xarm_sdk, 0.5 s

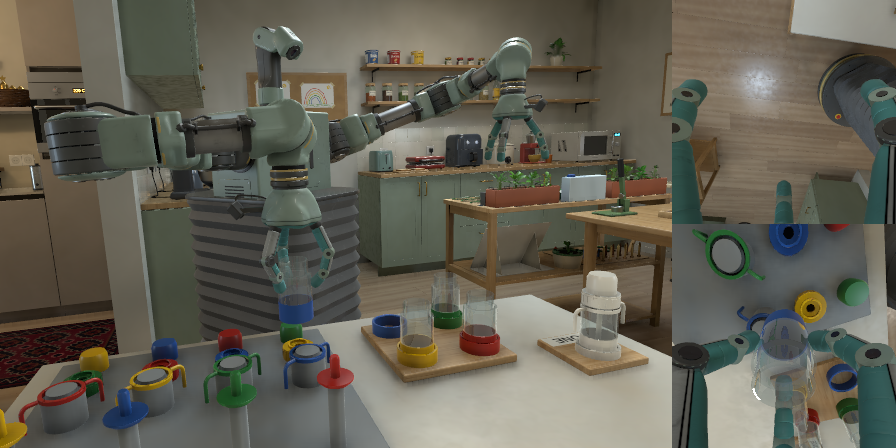R 378 -329 165, 0 0 -100, -3 100 0, 51, tips 0 -34 146, 29 16 146, -29 17 146. L 526 339 336, 0 0 -100, 0 -100 0, 142, tips 0 82 147, 71 -41 147, -71 -41 147. Base. Camera 858 -842 373, -60 78 -17, 80 60 -4
right.set_servo_cartesian([378.0, -329.2, 165.2, -179.8, -0.3, -178.0])
right.set_gripper_position(302)
right.move_thumb(0.0, -33.6, 146.3)
right.move_index(28.7, 16.4, 145.9)
right.move_middle(-28.8, 16.5, 146.2)
left.set_servo_cartesian([526.2, 338.6, 336.3, -180.0, 0.1, 0.0])
left.set_gripper_position(850)
left.move_thumb(0.0, 82.0, 146.6)
left.move_index(71.1, -41.0, 146.5)
left.move_middle(-71.1, -41.0, 146.5)
base.move(0.0, 0.0, 0.0)

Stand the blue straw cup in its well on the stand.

right.set_servo_cartesian([417.6, -200.2, 146.2, -180.1, 0.0, -163.5])
right.set_gripper_position(212)
right.move_thumb(0.0, -25.0, 143.9)
right.move_index(18.7, 9.4, 142.9)
right.move_middle(-17.7, 10.4, 142.9)
left.set_servo_cartesian([526.3, 339.1, 336.2, -180.0, 0.0, 0.0])
